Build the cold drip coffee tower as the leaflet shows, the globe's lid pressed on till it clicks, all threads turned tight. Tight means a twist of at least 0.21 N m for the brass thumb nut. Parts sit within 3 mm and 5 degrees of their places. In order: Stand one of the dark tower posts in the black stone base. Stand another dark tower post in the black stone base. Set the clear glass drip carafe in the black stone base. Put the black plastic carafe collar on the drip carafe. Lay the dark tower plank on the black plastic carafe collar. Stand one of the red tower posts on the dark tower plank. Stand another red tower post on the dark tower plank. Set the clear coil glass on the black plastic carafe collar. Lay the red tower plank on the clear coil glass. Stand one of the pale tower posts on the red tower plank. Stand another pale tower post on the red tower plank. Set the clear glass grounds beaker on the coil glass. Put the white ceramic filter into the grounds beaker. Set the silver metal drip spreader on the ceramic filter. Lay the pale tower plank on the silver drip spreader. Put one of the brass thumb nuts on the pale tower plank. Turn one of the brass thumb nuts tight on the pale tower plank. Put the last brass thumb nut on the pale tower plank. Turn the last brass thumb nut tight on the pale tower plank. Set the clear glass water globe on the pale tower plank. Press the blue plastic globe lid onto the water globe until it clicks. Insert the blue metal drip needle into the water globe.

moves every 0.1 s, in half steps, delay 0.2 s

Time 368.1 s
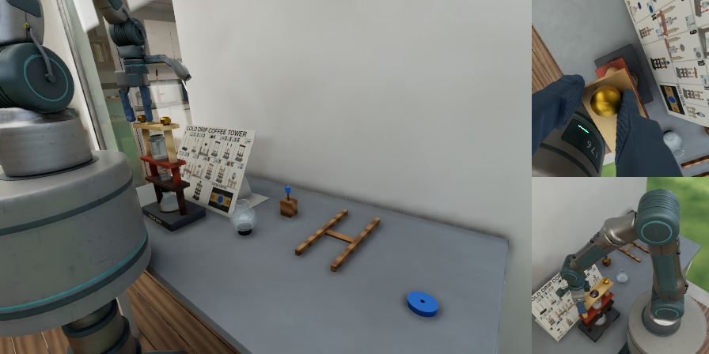C520 R400526473499600501599501511038e387393407

R501498510500426500500
R497498512500400500500
R491498513502386500500
R487498511502380498500
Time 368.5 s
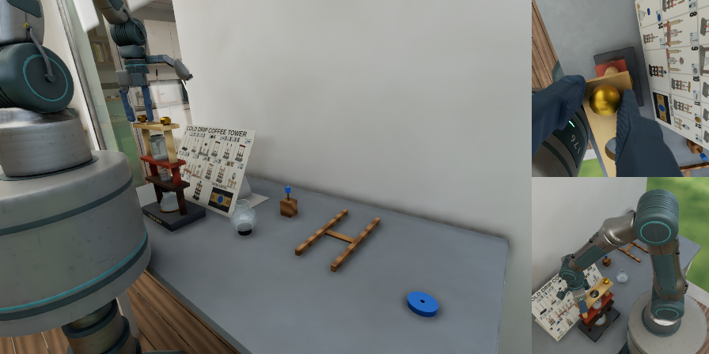C520 R401526474499600501592500538038e387394408

R484498507502380498500
R482496503500380500500
R482496499500380500500
R484498495502380500500
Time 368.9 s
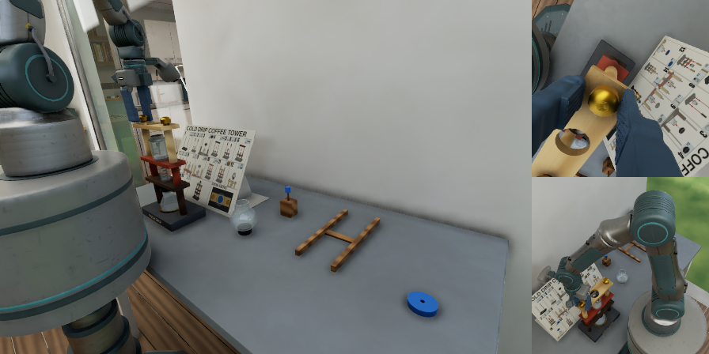C520 R398526477500600501533499594038e387394410

R483498491502382500500
R485498487500382500500
R487498485500380500500
R491498482500380500500
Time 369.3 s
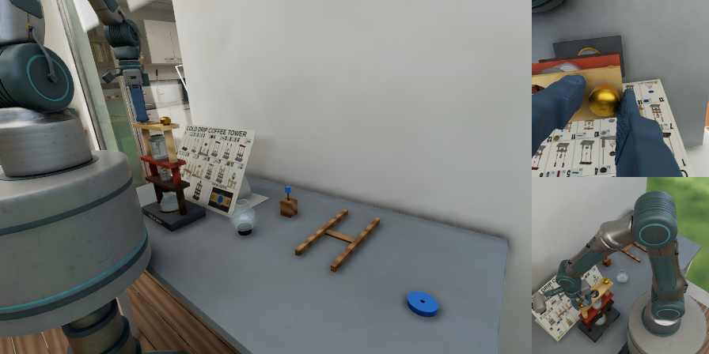C520 R395526476500600502450498587038e386394409

R493498480500380500500
R497498480500380498500
R501498480500380498500
R505498482498380498500
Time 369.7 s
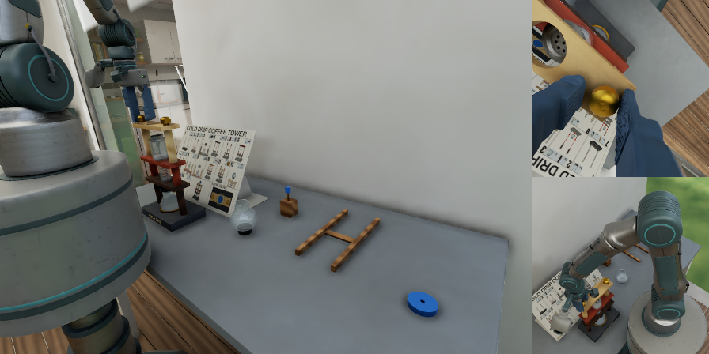C520 R392526473499600502402499519038e385393406

R509498482498382500500
R513498485500382500500
R513498487500390498500
R512498491500408498500
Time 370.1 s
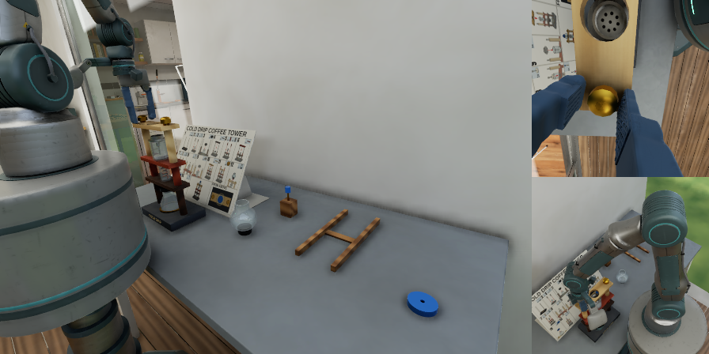C520 R393526470499600501422500438038e385393404

R508498496500438498496
R506498500500472498500
R502498502500492498493
R500498502500500500500
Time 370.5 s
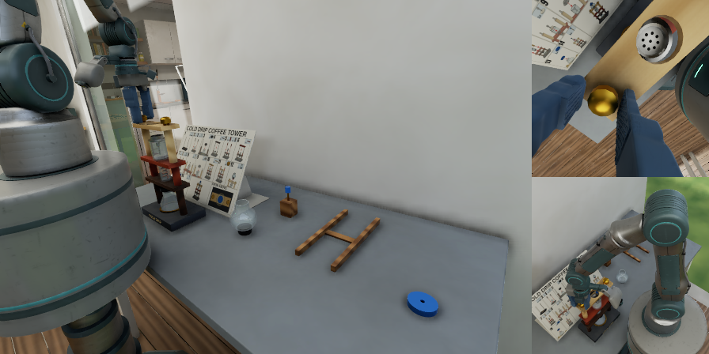C520 R396526469499600502476501403038e385392403

R500498500500502500489
hold
R500498498500500500500
hold
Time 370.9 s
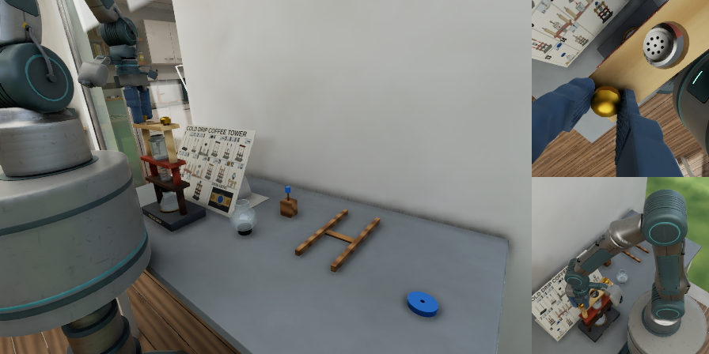C520 R396526469499600501479501402029e386393403

R498498498500522500500
R494498500500562500500
R490498503500592502500
R490498505500602502500
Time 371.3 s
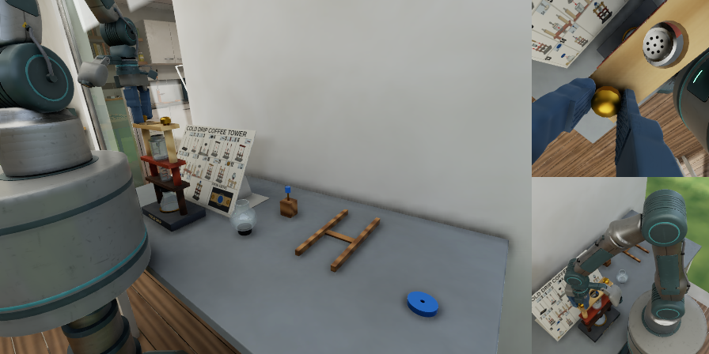C520 R396526469499600501474501403028e386393404

R492498506500602502500
R494498508500602502500
R496498508502602502500
R499498510502604502500
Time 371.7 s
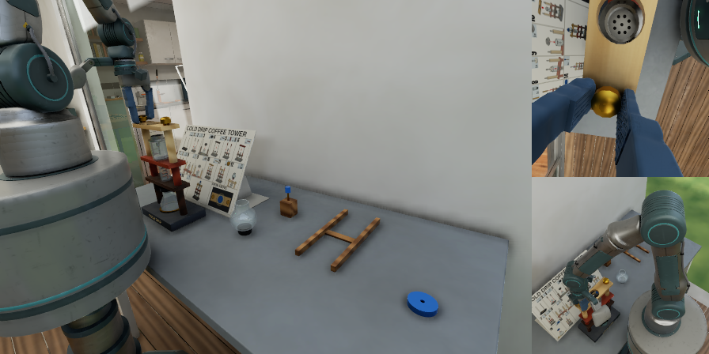C520 R394526471500600501418500442028e385393405

R501498510502604502500
R503498510502602502500
R505498510502602504500
R508498508502602504500
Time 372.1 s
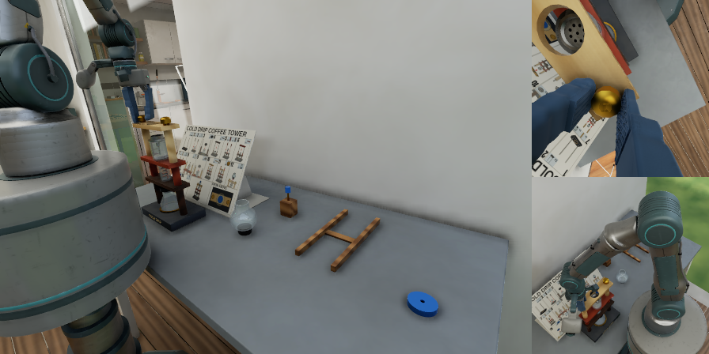C520 R393526473500600501401500513028e385393407

R510498505502602502500
R510498505502602502500
R510498501502592502500
R510498499502570502500
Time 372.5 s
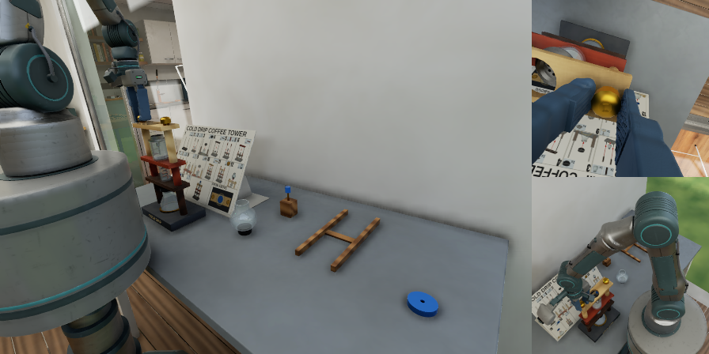C520 R394526475500600500435499576028e386394409

R508498498502558500500
R510498497502564500500
R512498497502574500500
R512498495500576500490
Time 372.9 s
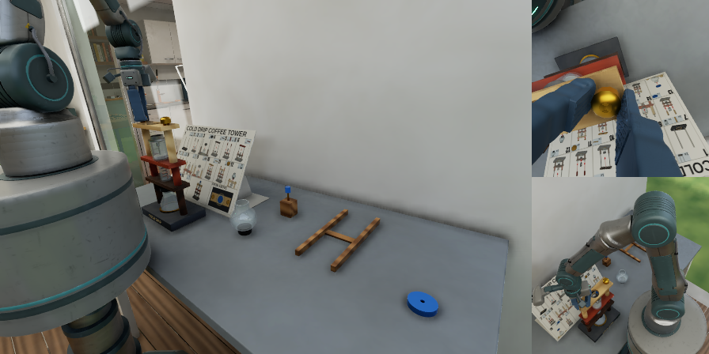C520 R396526476499600501484499599028e386394409

R512498493500576500500
R512498491502576500500
R510498491502570500500
R508498492500560500500
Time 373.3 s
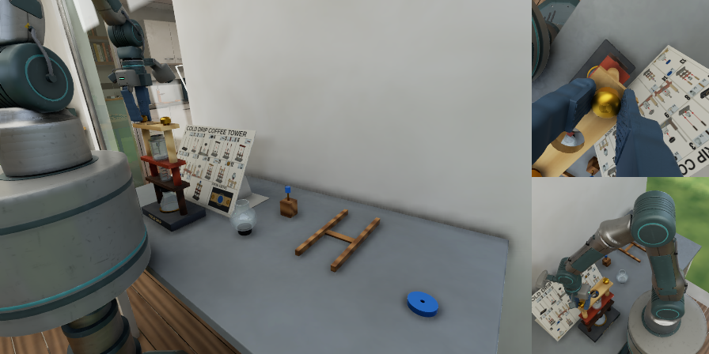C520 R398526476499600501536500593027e387394409

R506498492500542500500
R504498494500522500500
R504498494502510500500
R504498494502508500500
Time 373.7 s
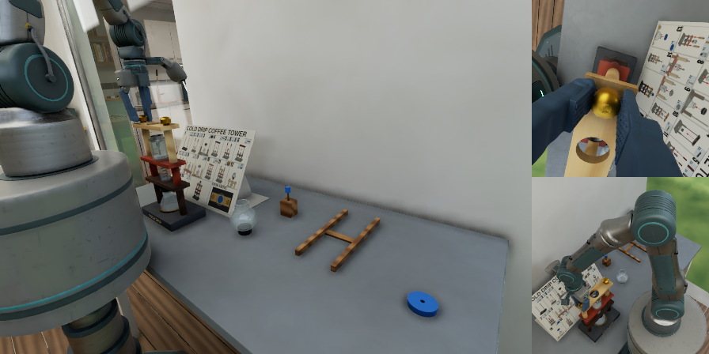C520 R399526476499600501571500571027e387394409

hold
R502498494500506498500
hold
hold
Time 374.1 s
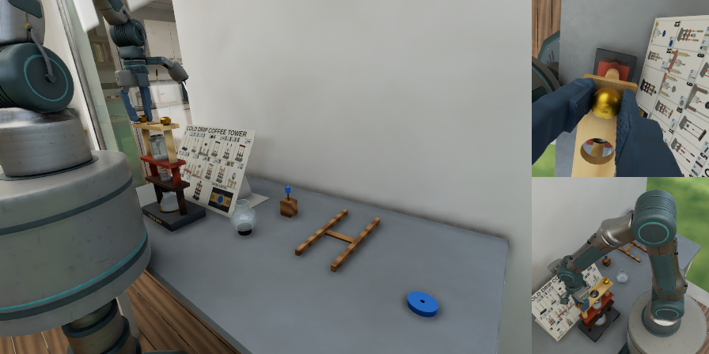C520 R399526475499600501574500567027e387394409

hold
R504498496502502500504
R504498496502502500513
hold
hold
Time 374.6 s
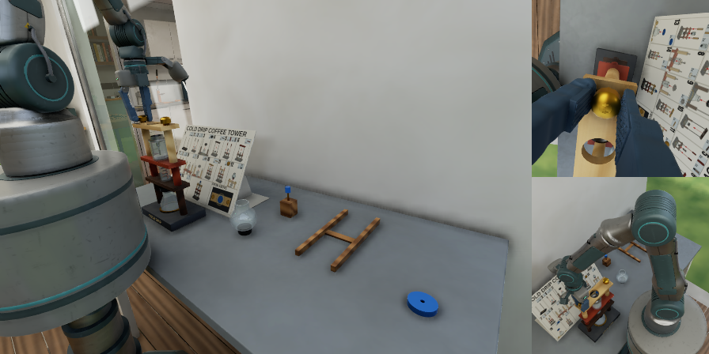C520 R399526475499600501576500566027e387394409

hold
hold
hold
R502478498
R504456500
